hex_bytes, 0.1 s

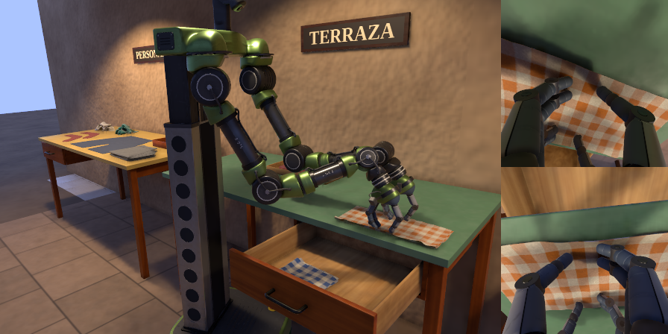R 429 537 1150, 3 100 2, -71 0 71, 35, tips 0 -26 146, 12 25 146, -12 26 147. L 510 537 1234, 0 100 0, 87 0 -49, 35, tips 0 26 145, 12 -25 146, -12 -25 146. Base. Camera 1355, -1 26 96, 100 4 0

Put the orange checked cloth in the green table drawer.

7FF7FF805800800800B8F800800800800800800800800800800800800800800800BB48007ED7FF800800800800800800800800800
